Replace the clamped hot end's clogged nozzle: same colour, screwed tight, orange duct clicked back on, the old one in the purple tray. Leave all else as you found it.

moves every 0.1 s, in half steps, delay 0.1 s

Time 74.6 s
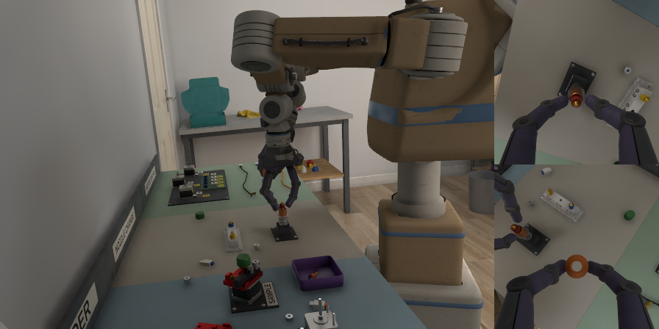C515 R511576518463587467435501576021t500481645i500519645e549504592 L517587483500600500422500438022t500520646i500481647e509493437

L501496498502390501500
L504498498500388500500e500506500
L503496500500390500500t500496500i500505500e500496503
L503498500500406500500
L501498498500426500500t500496500i500505500
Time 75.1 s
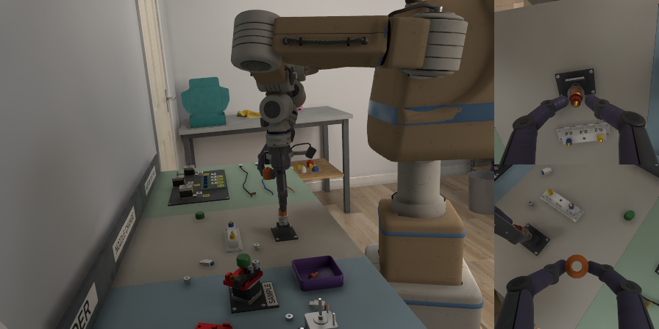C515 R511576518463587467435501576021t500481645i500519645e549503592 L517587483500600500510500400020t500519646i500482647e509492437

L501498498500456500500t500496500i500505500
Lt500496501i500501500
Lt500496500
Lt500498499i500507498
L501498498502504501500t500492496i500517493
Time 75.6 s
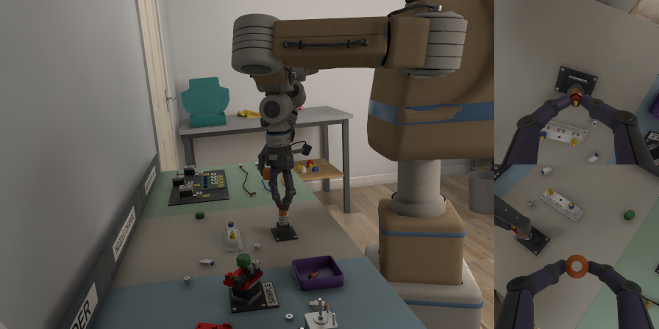C515 R511576518463587467435501576021t500481645i500519645e549503592 L517587483500600500544499410011t500513647i500485647e509494437

L500498500502528501500t500487493i500525488
L501498498500558500500t500485492i500525487e502488504
L503496500500584500500t500485493
L503496500500600500500i500524488
L503496500500608500500
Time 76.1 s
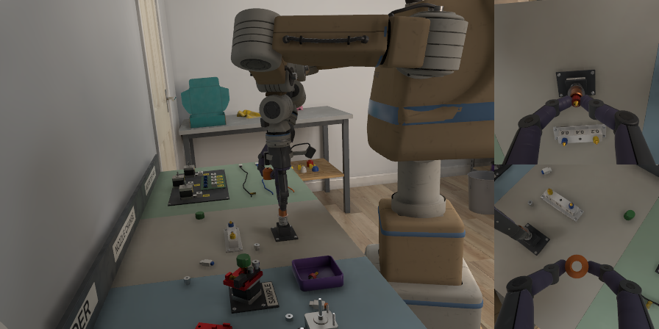C515 R511576518463587467435501576021t500481645i500519645e549503592 L517587483500600500500500400008t500512645i500488646e509492437

L501496498500612500500e507476511
L503496500500610500500
L503496500500610500500
L503496500500608500500
L503496500499610502500
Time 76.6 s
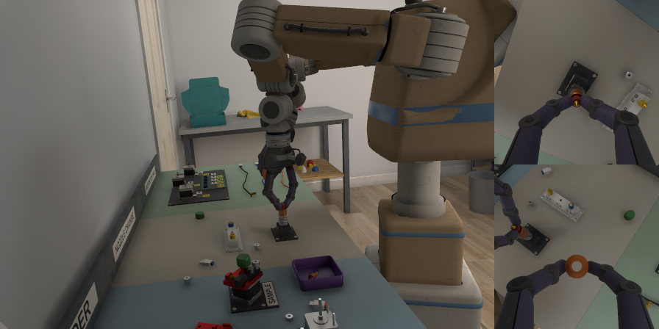C515 R511576518463587467435501576021t500481645i500519645e549503592 L517587483500600500416501446008t500512646i500488646e511487439

L504496498499608502500e507480514
L504496498500608500500
L501498498498610499500
L501496498500612500500e508484512
L504496498500608500500
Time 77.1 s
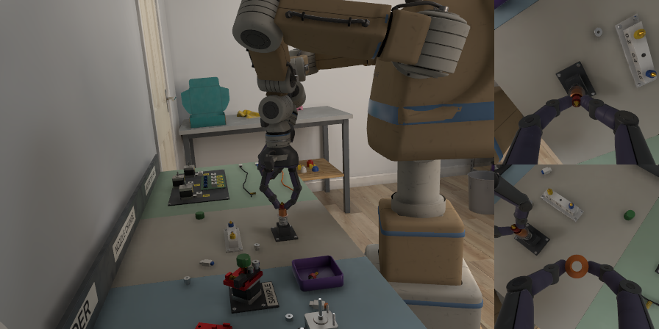C515 R511576518463587467435501576021t500481645i500519645e549503592 L517587483500600500409500541008t500512646i500488646e512482441

L504496498500610500500
L503498497500610500500
L503496497500610500500e505494507
L503496497500608500500
L504498498500610500500e498504499
